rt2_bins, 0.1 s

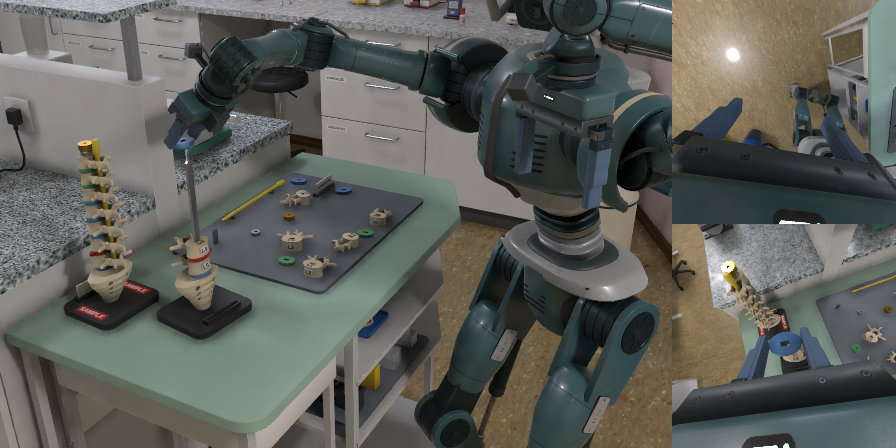R 599 -304 1170, 29 -60 -74, -90 -44 0, 45. L 322 334 1262, 0 0 -100, 0 -100 0, 110. Base. Camera 954 999 1639, -40 -80 -44, -89 46 -2

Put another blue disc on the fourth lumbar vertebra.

0 127 129 126 128 128 128 157 128 128 128 128 128 128 0 128 128 128
